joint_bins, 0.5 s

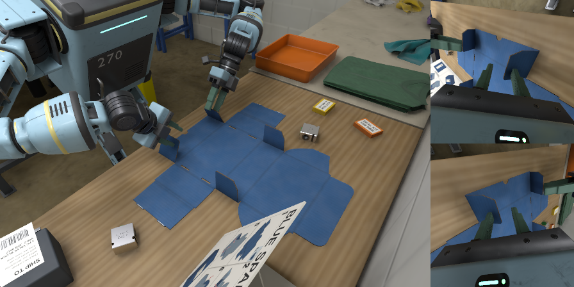R joints 100 52 -83 118 -85 54 -120, 442 -102 75, 1 62 -78, 1 78 62, 40. L joints 101 48 -84 117 -86 53 -117, 443 75 76, 0 -63 -78, -1 78 -63, 40. Torso joints 389. Base. Camera 937 -479 595, -49 55 -68, 77 64 -4

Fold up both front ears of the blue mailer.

114 108 119 116 105 115 136 93 113 108 120 114 108 115 133 93 128 128 128 128
